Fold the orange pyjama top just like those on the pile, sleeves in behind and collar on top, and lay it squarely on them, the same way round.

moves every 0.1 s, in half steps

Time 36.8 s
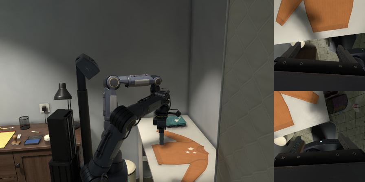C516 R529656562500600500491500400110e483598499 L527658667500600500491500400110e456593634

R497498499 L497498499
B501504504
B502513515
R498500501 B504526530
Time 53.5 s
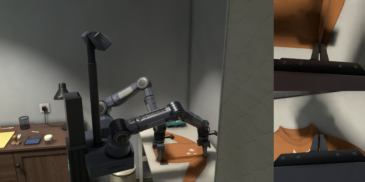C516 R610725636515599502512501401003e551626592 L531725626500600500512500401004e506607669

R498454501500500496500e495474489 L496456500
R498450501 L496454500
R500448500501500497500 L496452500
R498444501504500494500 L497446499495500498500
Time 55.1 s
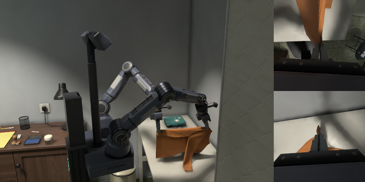C516 R609670631532592521512518402003e534592572 L529672620508596471512471405004e482584692

R495414485510500493500e472474464 L496418486488500497500
R497444488 L496448491492500497500
hold
hold
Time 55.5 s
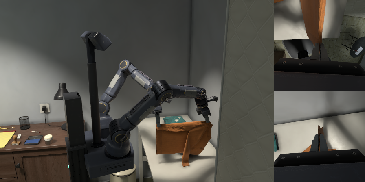C516 R609661629534591524513521403003e529588568 L529663618509594467511466407004e477581695

hold
hold
L496498500
L496498500
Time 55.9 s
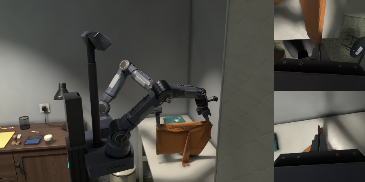C516 R609661629534591524513521403003e529588568 L529663618509594467511466407004e477581695

hold
hold
L496498500
hold
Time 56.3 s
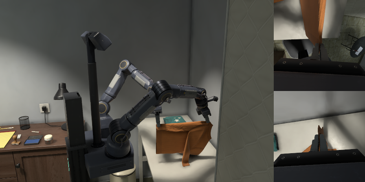C516 R609661629534591524513521403003e529588568 L529663618509594467511466407004e477581695

hold
hold
hold
hold
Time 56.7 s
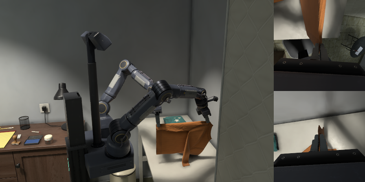C516 R609661629534591524513521403003e529588568 L529663618509594467511466407004e477581695

hold
hold
hold
hold
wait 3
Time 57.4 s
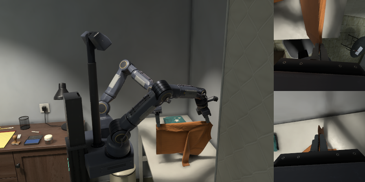C516 R609661629534591524513521403003e529588568 L529663618509594467511466407004e477581695

R498472492504502498500 L498476490495498498500
R498448481507502497500 L497452479490498498500
R497434475507500497500 L497440475489500496500e490496507
R497438475505500497500 L497442475489500496500
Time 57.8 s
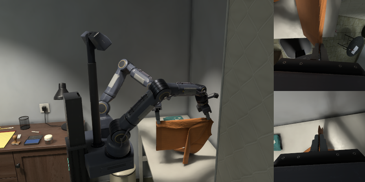C516 R609652626536589527512524404003e526585564 L529655614511592462511461408004e475580695

R499438478507502497500 L500444476488500497500
R499440478508502498500 L498444477488500499500
R499436478507500497500 L498442477490500498500
R499438478505500497500 L497442475489498496500
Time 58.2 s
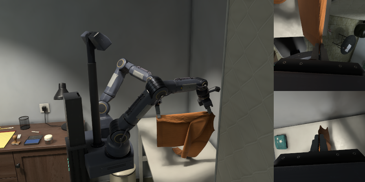C516 R609640621537587531512528405003e521582560 L529643609512589456511454412004e473579695

R498436477507502497500 L497440475488498497500
R498438477508502498500 L497440475488500497500
R498438477508500498500 L498442477490500498500
R498438477505500497500 L498442477490500498500
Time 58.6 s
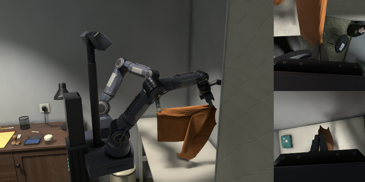C516 R609628617539586534512532406003e518580557 L529632605515585450511448415004e471577694

R498438477505502497500 L498442477489500496500
R499436478507502497500 L497440475488498497500
R497438479507500497500 L496442478488498497500e503500497
R498436477507500497500 L498442477489500496500
